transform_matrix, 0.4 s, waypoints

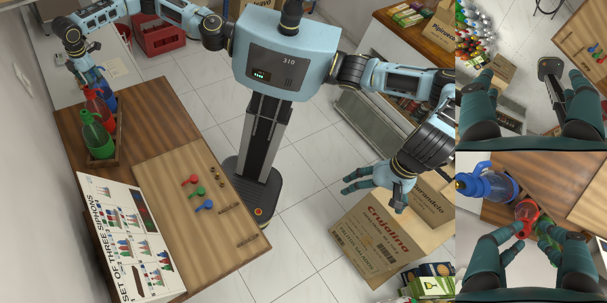R 286 -642 331, -3 0 -100, 26 97 -1, 21, tips 18 -19 131, 19 18 131, -19 19 131, -19 -18 131. L 466 346 505, 0 0 -100, 0 -100 0, 112, tips 19 66 131, 19 -66 131, -19 -66 131, -19 66 131. Base. Camera 901 75 1165, -52 -14 -84, -35 94 7
right matrix: -0.965 0.260 -0.032 0.286 0.260 0.965 -0.004 -0.642 0.030 -0.012 -0.999 0.331; gripper: 0.021; thumb: 0.018 -0.019 0.131; index: 0.019 0.018 0.131; middle: -0.019 0.019 0.131; ring: -0.019 -0.018 0.131
left matrix: 1.000 0.001 -0.003 0.466 0.001 -1.000 0.000 0.346 -0.003 0.000 -1.000 0.505; gripper: 0.112; thumb: 0.019 0.066 0.131; index: 0.019 -0.066 0.131; middle: -0.019 -0.066 0.131; ring: -0.019 0.066 0.131
base: 0.000 0.000 0.000

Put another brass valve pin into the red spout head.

right matrix: -0.965 0.260 -0.025 0.339 0.260 0.966 0.006 -0.495 0.025 -0.001 -1.000 0.270; thumb: 0.018 -0.018 0.131; middle: -0.019 0.018 0.131; ring: -0.019 -0.019 0.131
left matrix: 1.000 0.001 -0.001 0.465 0.001 -1.000 0.000 0.346 -0.001 0.000 -1.000 0.505
